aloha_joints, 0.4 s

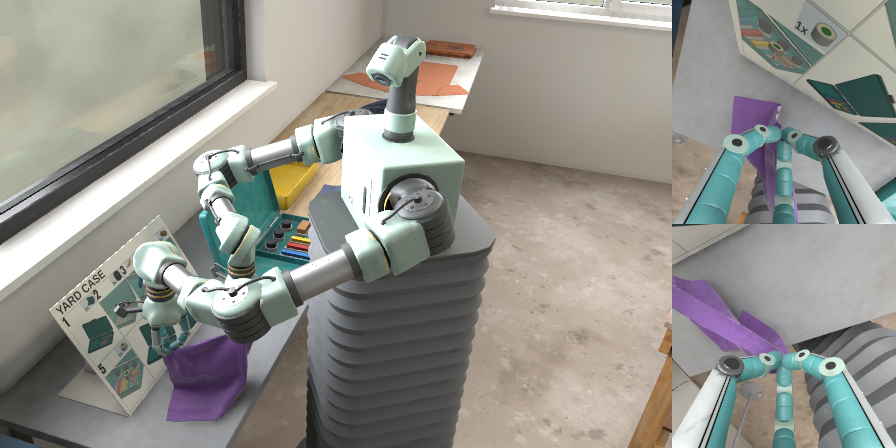R joints 73 16 -98 115 -143 102 62, 366 -6 142, 1 3 -100, -99 -13 -1, 0, tips 0 -9 144, 5 3 142, -5 4 142. L joints 70 9 -85 73 -142 103 -30, 539 9 126, 1 0 -100, 48 -88 1, 0, tips 0 5 147, 9 -7 147, -7 -4 145. Torso joints 493. Base. Camera 470 1083 1079, -24 -82 -52, -97 26 4
[1.221, 0.159, -1.482, 1.273, -2.481, 1.801, -0.525, 0.00, 0.000, 0.005, 0.147, 0.009, -0.007, 0.147, -0.007, -0.004, 0.145, 1.275, 0.279, -1.703, 2.009, -2.493, 1.785, 1.080, 0.00, 0.000, -0.009, 0.144, 0.005, 0.003, 0.142, -0.005, 0.004, 0.142, 0.493, 0.000, 0.000, 0.000]

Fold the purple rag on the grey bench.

[1.356, 0.211, -1.376, 1.245, -2.487, 2.003, -0.259, 0.26, 0.000, -0.024, 0.125, -0.025, 0.014, 0.115, 0.023, 0.013, 0.118, 1.519, 0.374, -1.705, 1.946, -2.211, 1.740, 0.461, 0.14, 0.000, 0.011, 0.130, -0.018, -0.011, 0.122, 0.018, -0.010, 0.122, 0.492, 0.000, 0.000, 0.000]
